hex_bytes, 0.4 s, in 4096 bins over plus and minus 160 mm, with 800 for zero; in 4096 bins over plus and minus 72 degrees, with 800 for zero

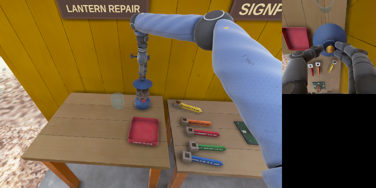R 10 489 827, 1 100 0, 17 0 99, 33, tips 0 -28 177, 15 27 178, -15 27 178. Camera 802, 0 63 78, 100 0 0

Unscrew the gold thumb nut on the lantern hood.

8088037FA7F9804973C93800800800800800800800800800
